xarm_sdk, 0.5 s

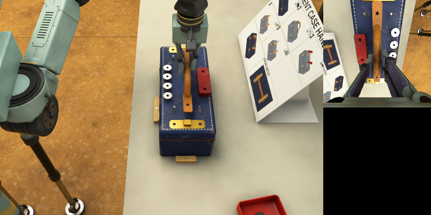R 635 119 1009, 0 1 -100, -100 9 0, 16. Base. Camera 521 -524 1639, 4 62 -78, 100 -8 -1
arm.set_servo_cartesian([635.4, 119.3, 1008.6, 180.0, 0.3, -95.1])
arm.set_gripper_position(111)
base.move(0.0, 0.0, 0.0)

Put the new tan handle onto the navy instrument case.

arm.set_servo_cartesian([633.4, 118.1, 998.5, 179.8, -0.1, -95.0])
arm.set_gripper_position(69)
